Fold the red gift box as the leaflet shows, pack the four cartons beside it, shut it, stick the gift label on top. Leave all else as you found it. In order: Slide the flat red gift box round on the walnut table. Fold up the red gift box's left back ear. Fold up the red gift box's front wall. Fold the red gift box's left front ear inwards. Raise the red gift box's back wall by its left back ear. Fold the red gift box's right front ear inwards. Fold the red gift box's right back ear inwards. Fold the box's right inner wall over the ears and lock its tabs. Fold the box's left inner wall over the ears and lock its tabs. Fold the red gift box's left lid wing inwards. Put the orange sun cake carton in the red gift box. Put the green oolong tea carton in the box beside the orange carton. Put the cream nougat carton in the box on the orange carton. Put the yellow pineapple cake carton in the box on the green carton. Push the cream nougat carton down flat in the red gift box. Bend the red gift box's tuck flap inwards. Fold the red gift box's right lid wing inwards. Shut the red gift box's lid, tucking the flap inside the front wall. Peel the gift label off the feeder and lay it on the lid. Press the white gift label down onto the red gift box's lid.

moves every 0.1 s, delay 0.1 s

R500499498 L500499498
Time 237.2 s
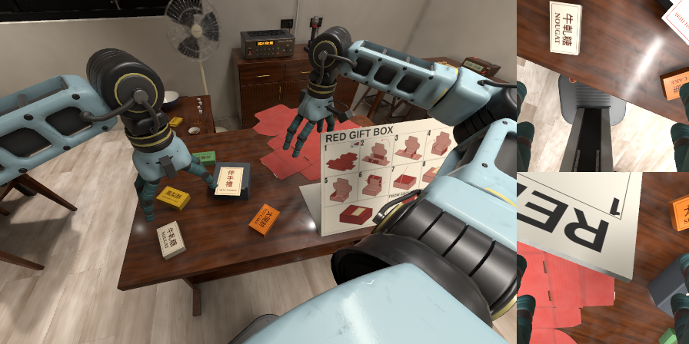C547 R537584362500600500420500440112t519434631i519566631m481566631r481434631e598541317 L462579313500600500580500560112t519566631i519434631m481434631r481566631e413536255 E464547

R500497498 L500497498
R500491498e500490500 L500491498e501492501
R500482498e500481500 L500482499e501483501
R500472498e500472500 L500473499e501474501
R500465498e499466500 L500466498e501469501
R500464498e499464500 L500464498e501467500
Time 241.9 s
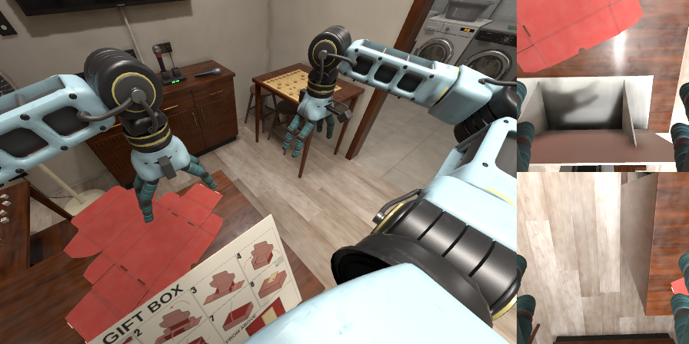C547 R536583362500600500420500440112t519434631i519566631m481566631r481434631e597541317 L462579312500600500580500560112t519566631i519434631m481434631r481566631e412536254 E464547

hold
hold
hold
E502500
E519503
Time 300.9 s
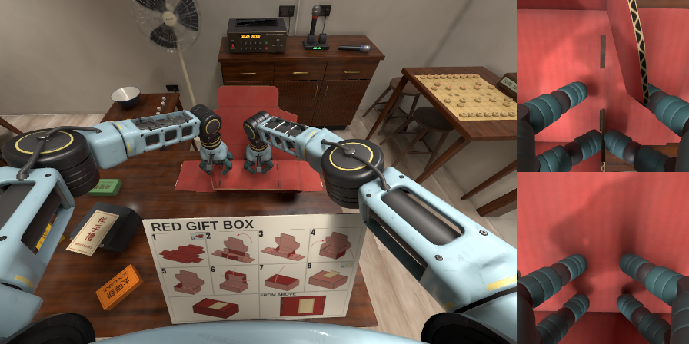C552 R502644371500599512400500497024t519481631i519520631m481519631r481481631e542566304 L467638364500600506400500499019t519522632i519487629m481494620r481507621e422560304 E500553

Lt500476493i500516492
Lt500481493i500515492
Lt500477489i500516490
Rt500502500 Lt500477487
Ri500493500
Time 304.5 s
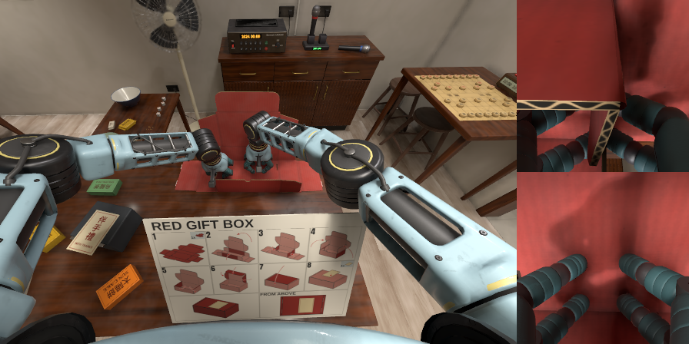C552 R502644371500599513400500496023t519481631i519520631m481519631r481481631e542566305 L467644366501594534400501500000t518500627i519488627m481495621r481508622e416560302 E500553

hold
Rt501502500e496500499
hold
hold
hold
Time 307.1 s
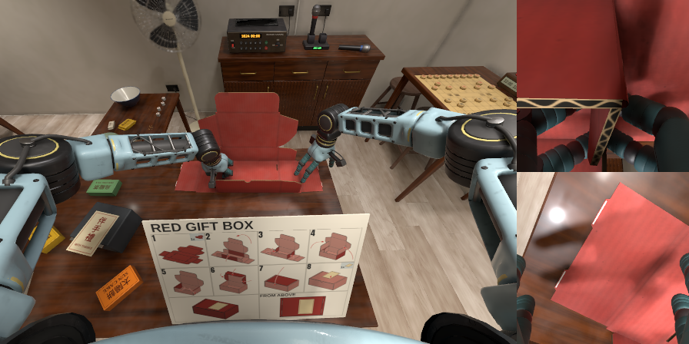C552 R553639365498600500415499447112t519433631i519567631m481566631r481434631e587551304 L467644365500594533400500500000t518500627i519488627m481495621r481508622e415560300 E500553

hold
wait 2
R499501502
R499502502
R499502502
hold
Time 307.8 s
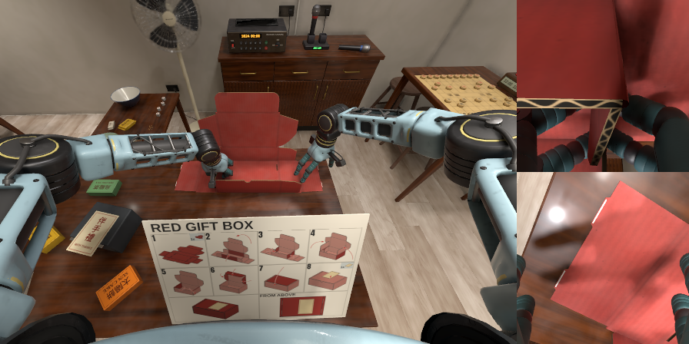C552 R553639365498600500415498447112t519433631i519567631m481566631r481434631e586552304 L467644365500594533400500500000t518500627i519488627m481495621r481508622e415560300 E500553

hold
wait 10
R513501494500494499500
R526501487500489498500e521492492
R530501472499487498500e534490484
R524501460499489499500e540490478
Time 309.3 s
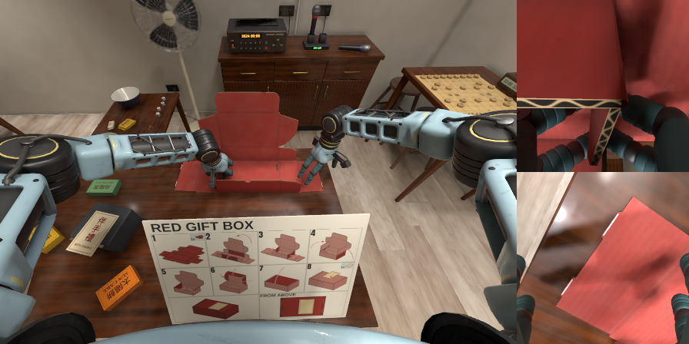C552 R559639362500600501420500440112t519433631i519567631m481566631r481434631e592549302 L467644365500594533400500500000t518500627i519488627m481495621r481508622e415560300 E500553

R508501455e535492479
R493501457e524495485
R477500471e506498496
R468500486499501500500e491500506
R471500506499506500500e481502512
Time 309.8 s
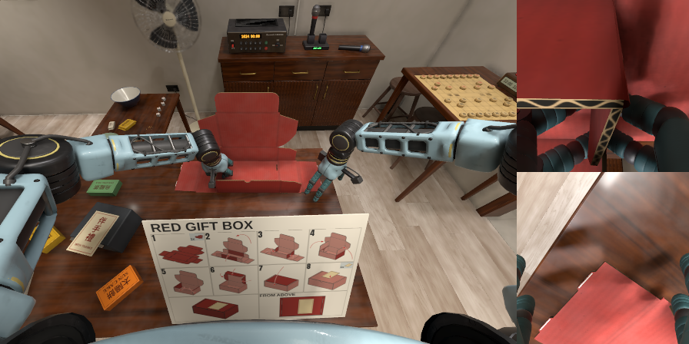C552 R556640348500600500424500436112t519433631i519567631m481566631r481434631e600548297 L466644365500594533400500500000t518500627i519488627m481495621r481508622e415560301 E500553

R480500521500512500500
R486501530500522500500
R486501531500532500500
R477500526500539500500
R468500520500541500500
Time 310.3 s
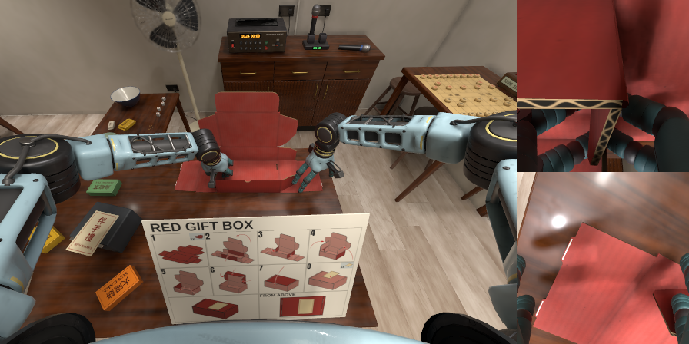C552 R549639357500600499407500462112t519433631i519567631m481566631r481434631e590550303 L467644365500594533400500500000t518500627i519488627m481495621r481508622e415560301 E500553

R461500513501536500500e466504513
R458500509501529500500e466502511
R458500504501518500500e469503509
R459500500e472503507
R463500493e478499505
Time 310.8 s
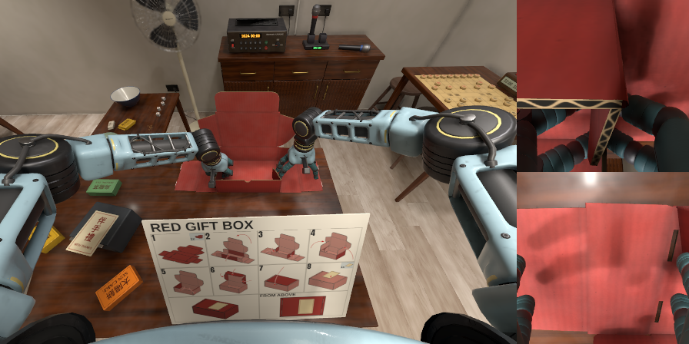C552 R533639360500600500400500498112t519433631i519564632m481566631r481434631e577552307 L467644365500594533400500500000t518500627i519488627m481495621r481508622e415560301 E500553

R470501487e486497503
R481501488
Ri500503498
R497500497
Ri500503498
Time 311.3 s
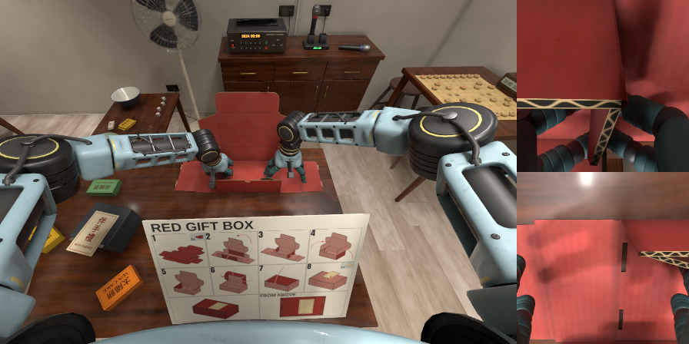C552 R525640356500600500400500499112t519433631i519566631m481566631r481434631e573551308 L467644365500594533400500500000t518500627i519488627m481495621r481508622e415560301 E500553

hold
hold
R500486500
R501472500i500501500
R506460502
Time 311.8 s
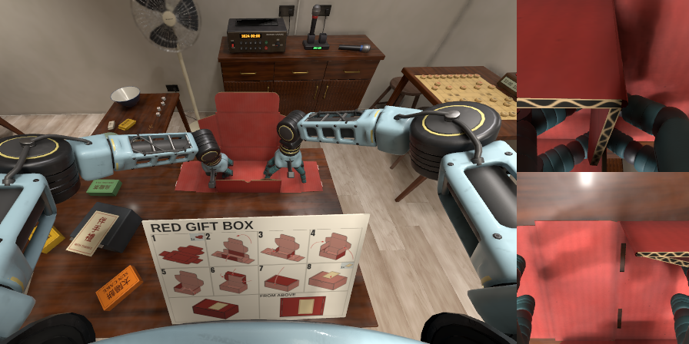C552 R525636356500600500400500499112t519433631i519567630m481566631r481434631e575549308 L467644365500594533400500500000t518500627i519488627m481495621r481508622e415560300 E500553

R514458505501500500500
R531469511502501500500i500500501
R547483517503501500500i500499501e529489490
R560498522504504500500e530495489
R564508523505510501500i500498500
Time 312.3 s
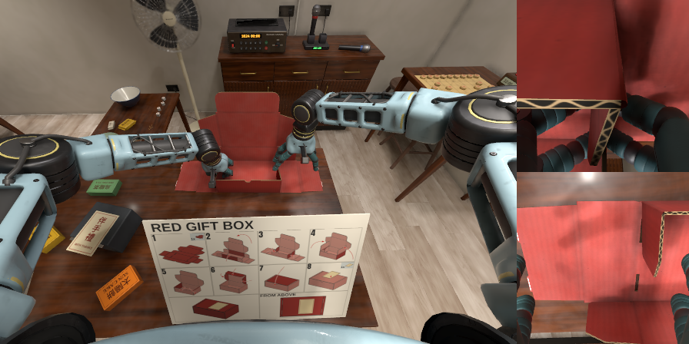C552 R538625361500600504400500501112t519433631i519567631m481566631r481434631e584543305 L467644365500594533400501500000t518500627i519488627m481495621r481508622e415560301 E500553

R559519520506523502500i500499500
R551529517506536503500
R543536514505545504500
R537537516505547504500
R526530527504538503500e488522505
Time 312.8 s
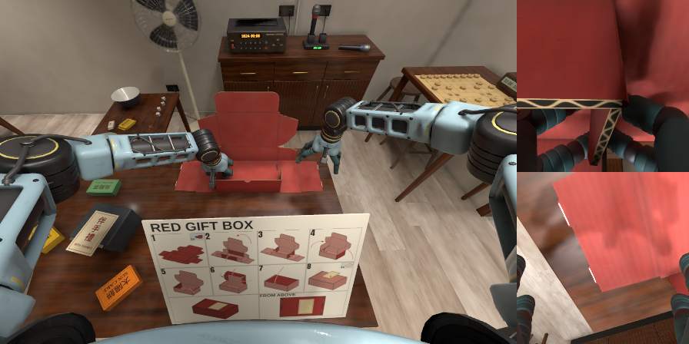C552 R558635368499599511411494544112t519433631i519566631m481566631r481434631e592549302 L467644365500594533400500500000t518500627i519488627m481495621r481508622e415560301 E500553

R514520538503526502500e470525512
R499510541e457524515
R485504536
R472501523 L499509500
R466500509501499500500
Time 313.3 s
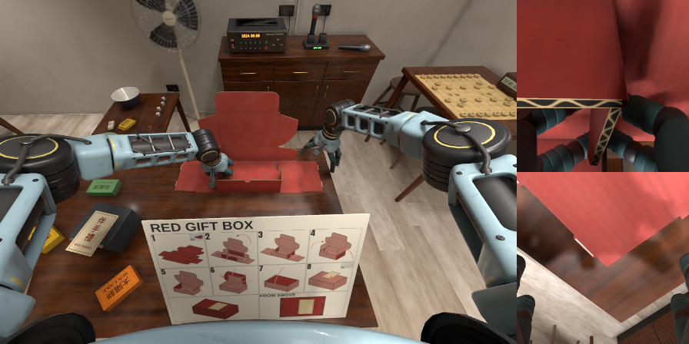C552 R559640382500599513423492563112t519433631i519566631m481566631r481434631e578558306 L467644365500594533400500500000t518500627i519488627m481495621r481508622e415560300 E500553

R472500492501493499500
R482500478501486498500
R486498471501475497500
R483497470500465495500e519481496
R474496475499460495500
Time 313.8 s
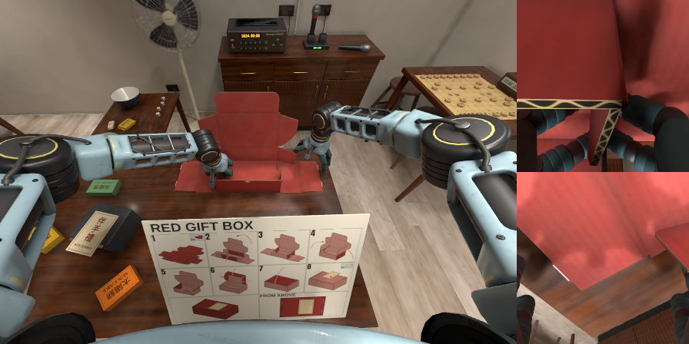C552 R550640375500599515411493544112t519433631i519566631m481566631r481434631e582553306 L466644365500594533400500500000t518500627i519488627m481495621r481508622e415560300 E500553

R467497482499460494500
R461498488499466495500
R459498493500474496500
R459499496500484498500
R461500500
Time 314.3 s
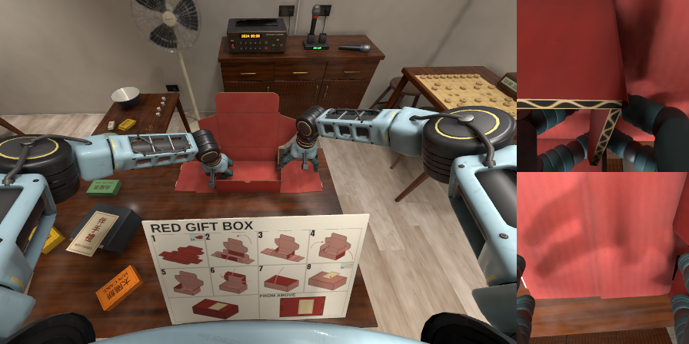C552 R536639370500599514400500502112t519433631i519566631m481563632r481434631e577552307 L467645365500594533400500500000t518500627i519488627m481495621r481508622e415560300 E500553

R465500507
R471500512m500504498
R482500511m500504498
Rm500504498
R497500503500500500500
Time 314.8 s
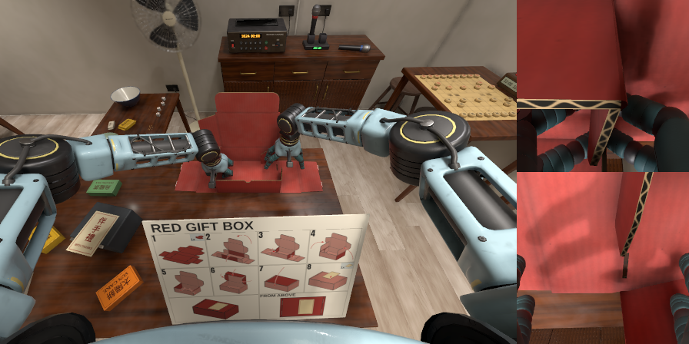C552 R525639372500599514400500499112t519433631i519566631m481566631r481434631e567555308 L467645365500594533400501500000t518500627i519488627m481495621r481508622e415560300 E500553

Rm500503499
hold
hold
Rm500501500
R500493501
R500479501m500500501e503485501
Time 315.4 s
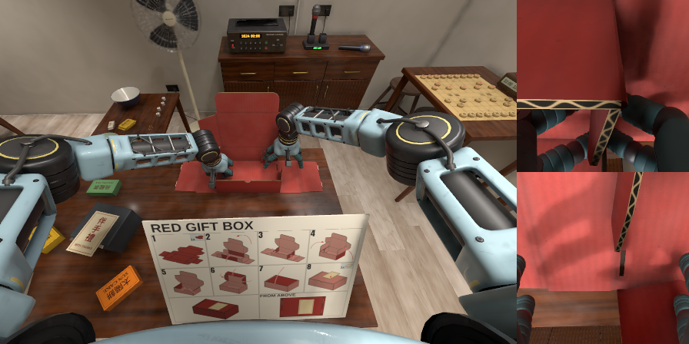C552 R525639373500599514400500499112t519433631i519566631m481568630r481434631e567555308 L467645365500594533400501500000t518500627i519488627m481495621r481508622e415560300 E500553

R503465500e510476501
R507455498499500500500m500499500e516471498
R521459495497500501500e525473496
R540472491494500501500m500498500
R557487487492500502500
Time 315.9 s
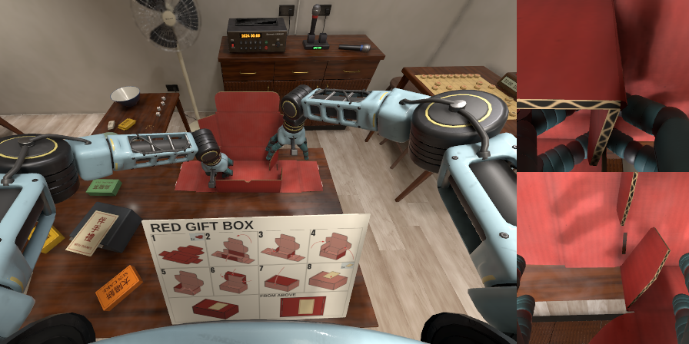C552 R531624372500599512400500499112t519433631i519566631m481567631r481434631e575545307 L467644365501594533400501500000t518500627i519488627m481495621r481508622e415560300 E500553

R567497484491500502500
R571502484492500501500
R572506486492500497500e537499484
R571511489494500493500
R570515493495500487500
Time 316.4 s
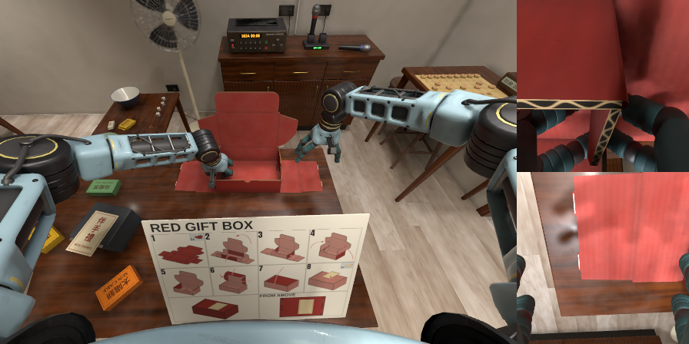C552 R557624366500600502400500499112t519433631i519566631m481566631r481434631e592544302 L466644365500594533400500500000t518500627i519488627m481495621r481508622e415560300 E500553

R566518496497500484500
R559518499499500483500
R546515499499500485500
R527509500
hold
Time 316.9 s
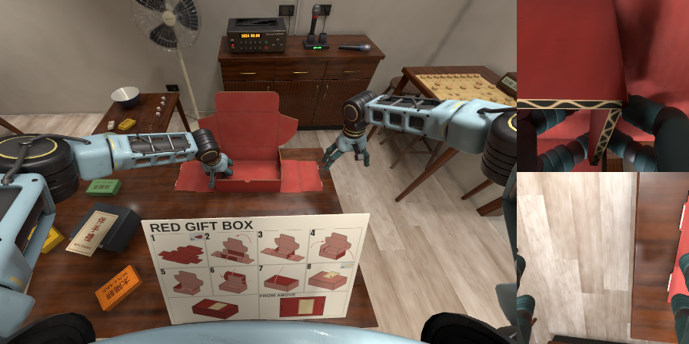C552 R580630365519598500402519499112t519433631i519566631m481566631r481434631e595546300 L466644365500594533400500500000t518500627i519488627m481495621r481508622e415560300 E500553

hold
hold
R500500500
R500503500
R499514499500501500500
R498527499
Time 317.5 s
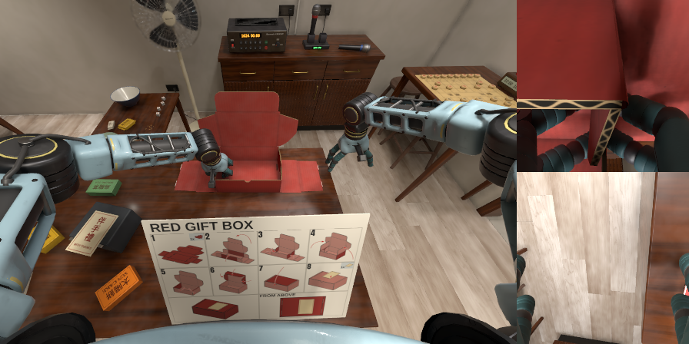C552 R581631365521598500402521499112t519433631i519566631m481566631r481434631e595547300 L467644365500594533400500500000t518500627i519488627m481495621r481508622e415560300 E500553

R496533499
R495530499
R492522500
R489514499
R487507500
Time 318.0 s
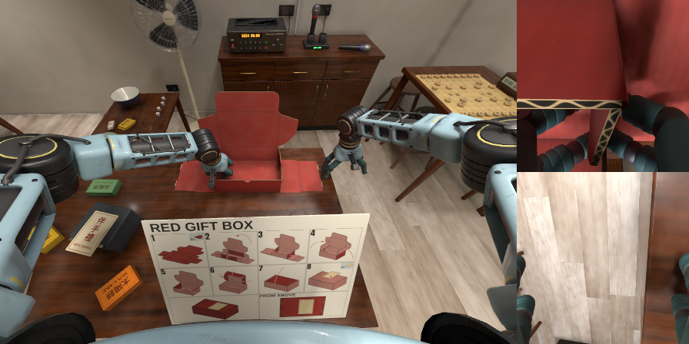C552 R579642365521598499402521500112t519433631i519566631m481566631r481434631e591553302 L467644365500594533400500500000t518500627i519488627m481495621r481508622e415560300 E500553

R487503500
R490501500
Rm500503499
Rm500506498
Ri500505498m500508497
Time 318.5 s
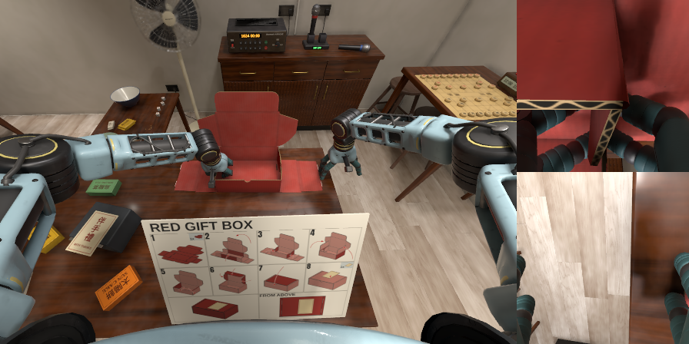C552 R576642365521598500402521500112t519433631i519562633m481560633r481434631e590553303 L466644365500594533400500500000t518500627i519488627m481495621r481508622e415560300 E500553

Ri500506498m500509497
Ri500507497m500511496
Ri500508497m500512496
Ri500509497m500512495
R496501500i500509497m500513495
R496500501i500510496m500513494
R496498501m500514494
R495497501i500511495m500514494
R495494500m500514494
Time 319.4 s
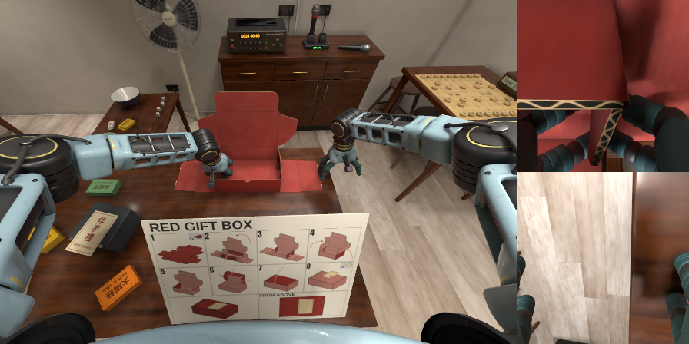C552 R576642365521598499402521500112t519433631i519563632m481563632r481434631e590553303 L466644365500594533400500500000t518500627i519488627m481495621r481508622e414560300 E500553

R495492500i500511495
R495490500i500512494m500515493
R494489500i500512494
R493487500i500512494m500515492
R492484500i500512494
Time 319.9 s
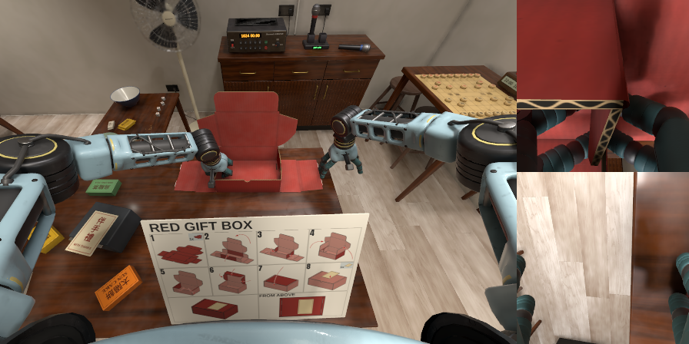C552 R576639365522598500402522500112t519433631i519564631m481564632r481434631e591551302 L466644365500594533400500500000t518500627i519488627m481495621r481508622e414560300 E500553

R490482501i500513494m500515492
R488481501m500515493
R485482501m500515493
R484483501i500513495
R483485500m500515493
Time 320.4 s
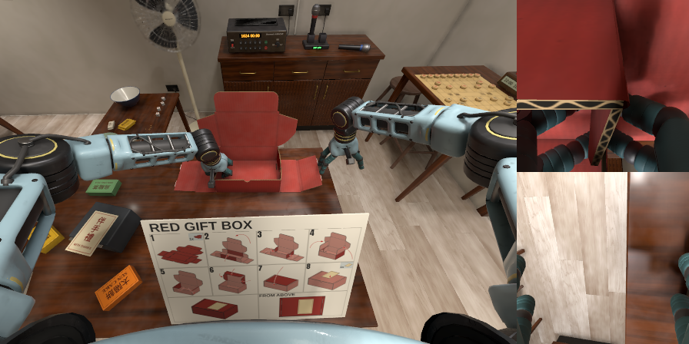C552 R573632365521598500402521500112t519433631i519566631m481566631r481434631e591548302 L466644365500594533400500500000t518500627i519488627m481495621r481508622e414560300 E500553

R482488500
R484490500500501500500
R490493500
R501497501i500507496m500509495
R515503501i500504498m500505497
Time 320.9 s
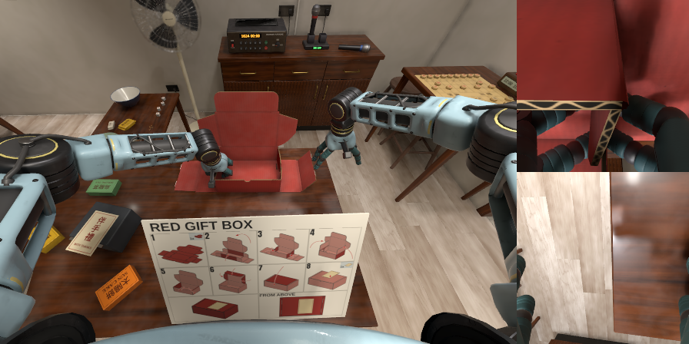C552 R569627365520598499402520500112t519433631i519574628m481575628r481434631e591546302 L466644365500594534400500500000t518500627i519488627m481495621r481508622e415560301 E500553

R526512500i500500499m500501499
R531525500i500498501m500499500e509510496
R527535499i500493503m500492504e503514498
R518541500i500492504m500490505
R506536500500500501500i500493503
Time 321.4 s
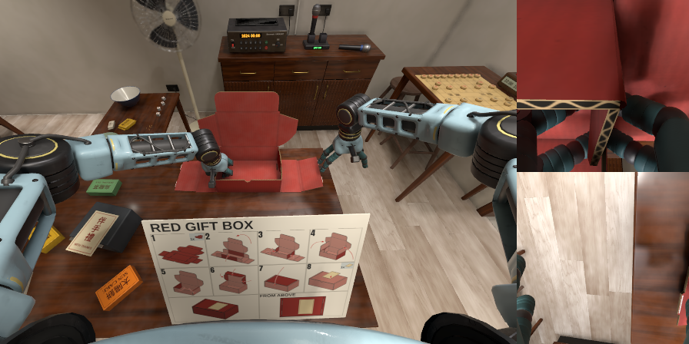C552 R578635365520598499402520501112t519433631i519572629m481574628r481434631e593550301 L466644365500594533400500500000t518500627i519488627m481495621r481508622e415560300 E500553

R495525500501500503500
R488510500501500505500m500497501
R485497500501500507500
R483489500500500508500
R483485501500500508500
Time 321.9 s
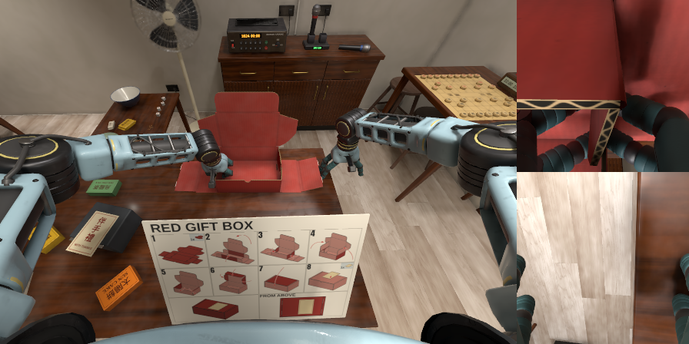C552 R576642365515599500401515501112t519433631i519566631m481566631r481434631e593553301 L467644365500594533400500500000t518500627i519488627m481495621r481508622e415560300 E500553

R480487501
R478493501500500502500
R475502500500500498500
R472511500500500494500i500504498m500503499 L500509501501500500500
R471517500499500491500i500506498m500505498
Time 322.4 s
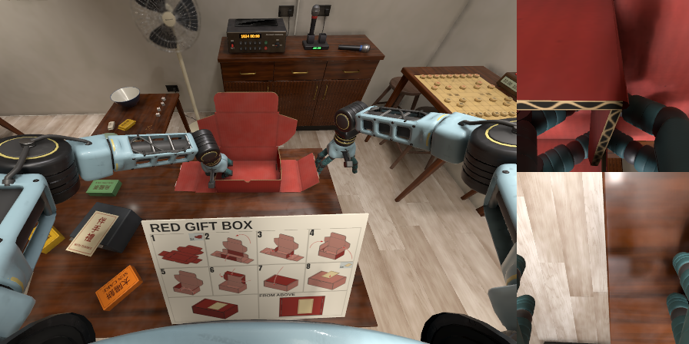C552 R568638365510600500400510501112t519433631i519563632m481563632r481434631e590553303 L466644365500594534400500500000t518500627i519488627m481495621r481508622e414560301 E500553

R475513501500500491500i500505498m500504499 L499509500
R481509500500500493500m500501500e476502509
R488505500e484500506
hold
Rm500499500
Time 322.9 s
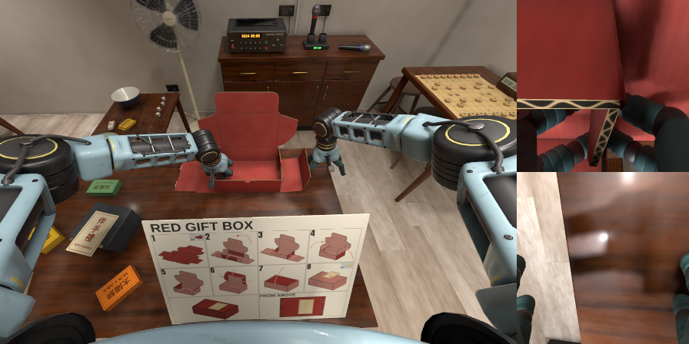C552 R561642365519598500402519500112t519433631i519567631m481567631r481434631e583554305 L466644365500594534400501500000t518500627i519488627m481495621r481508622e415560300 E500553

hold
hold
hold
R493496500500500507500t500505500i500495500m500495500r500505500
R487492500500500515500i500494500
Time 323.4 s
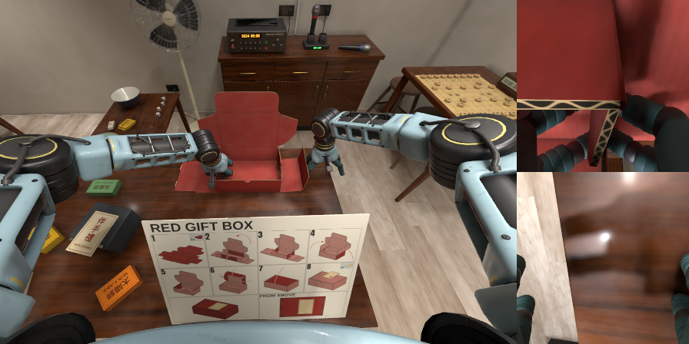C552 R560642365518598500402518500112t519434631i519566631m481565631r481435631e583554305 L466644365501594534400501500000t518500627i519488627m481495621r481508622e415560300 E500553

R485490500500500521500t500505500m500495500r500505500
R485489501500500522500t500505500i500496500m500495500r500504500
R485490501501500524500t500505500i500497499m500496499r500504500
R483490501501500526500t500505500i500497499m500497499r500504500
R481491501501500527500t500505500i500498499m500497499r500504500
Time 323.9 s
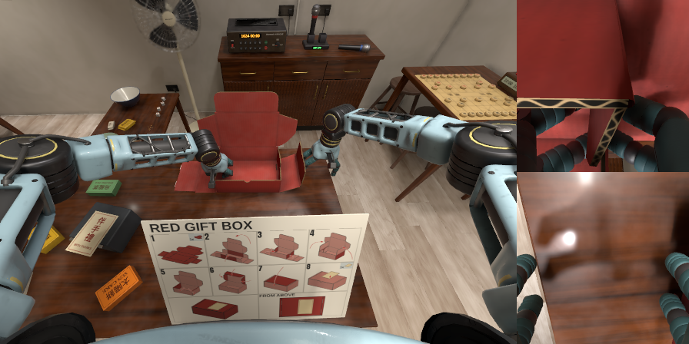C552 R553638365487599500401487500095t519443631i519554632m481555631r481442631e592555301 L467644365501594534400501500000t518500627i519487627m481495621r481508622e414560300 E500553

R480493501500500528500t500505500i500497500m500496500r500504500
R478494501500500528500t500505500i500496500m500496500r500504500
R476494500500500527500t500505500i500496500m500495500r500504500
R474494500500501526500t500505500m500496500r500504500e505516493
R472494500500500524500t500505500i500497500m500496500r500504500
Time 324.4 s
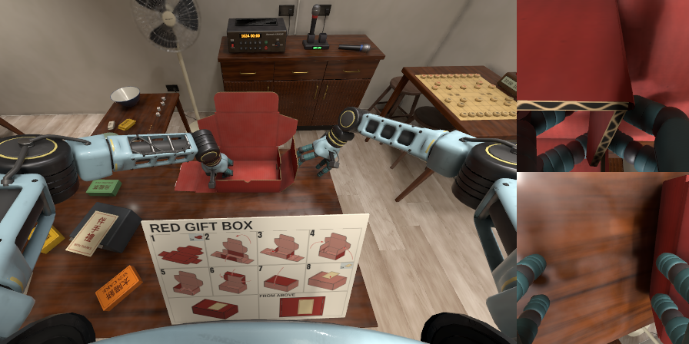C552 R544635365452588500412452500080t519451631i519547632m481547631r481448631e596562298 L467644365501594534400501500000t518500627i519487627m481495621r481508622e414560300 E500553

R469495501500500521500t500505500i500497499m500496498r500504500
R467495501501500519500t500505498i500497497m500496497r500504500
R464494501501501516500t500505495i500496493m500495492r500504499
R463493500500501513500t500506491i500497491m500496491r500504500
R462494500500500510500t500505491i500497491m500495491r500505499
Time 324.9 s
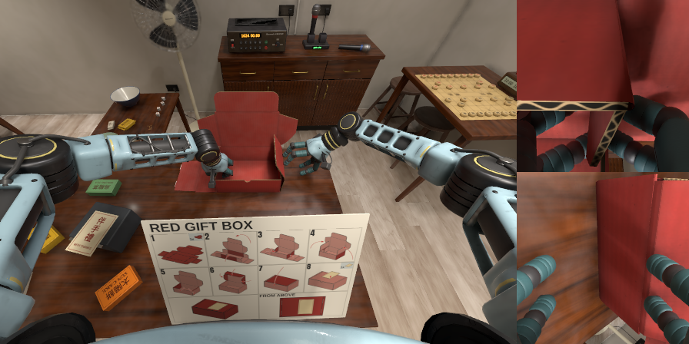C552 R531632365432573500427432500064t519459627i519539626m481540625r481453631e594567298 L467644365501594534400501500000t518500627i519487627m481495621r481508622e414560300 E500553

R462495500t500505492i500497492m500495492r500505495e485504507
R464500500500500501500t500506493i500496493m500494493r500505494e483499509
R467505500500500495500t500507494i500495494m500493494r500505491
R475510500500500488500t500507494i500494494m500493494r500505491
R483513500500500482500t500506495i500495495m500494495r500506492
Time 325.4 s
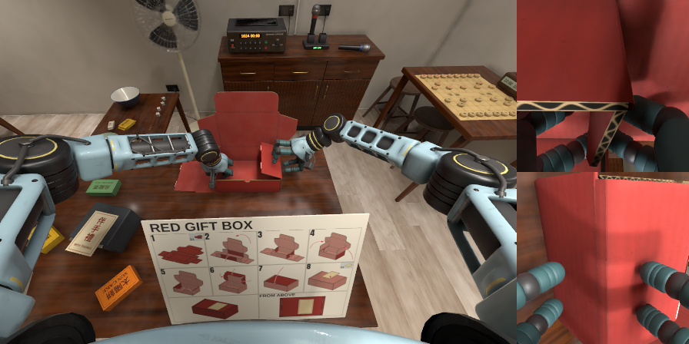C552 R518632365431573500427431500046t519469615i519531615m481531615r481461623e588568301 L467644365501594534400501500000t518500627i519487627m481495621r481508622e415560300 E500553

R490515501500500478500t500504496i500501500m500501500r500506493
R495516501500500476500t500503497i500502502m500502502r500507494
R497517500500500474500t500499500r500507494
R498516500500501474500r500506495
R500515501500501475500t500498502r500505496
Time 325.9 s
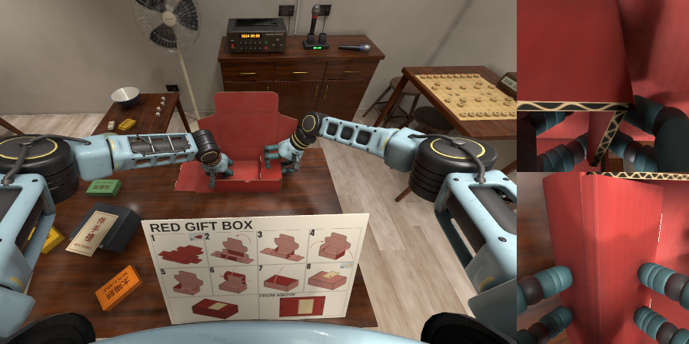C552 R516639365457590499410457500042t519473612i519531615m481531615r481471613e578562305 L467644365501594534400501500000t518500627i519487627m481495621r481508622e415560300 E500553

R502513501500501477500r500503497
R503511501500500479500t500502499i500498499m500498499r500501500
R503509501500500481500t500505498i500494498m500494498r500504500e471493504
R503508501500500484500
R503508500500500486500i500494498m500494498r500504499
